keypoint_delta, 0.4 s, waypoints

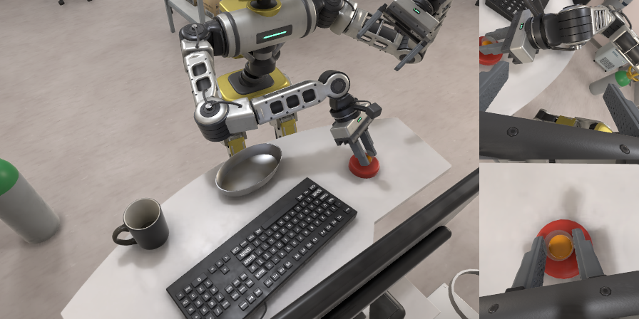R 296 638 552, 47 79 -39, -64 0 -77, 31. L 322 443 724, -71 51 -49, -69 -38 61, 110. Camera 1643, -3 76 65, 100 4 0

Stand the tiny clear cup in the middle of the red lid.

R499504500498500496504500503 L500500500
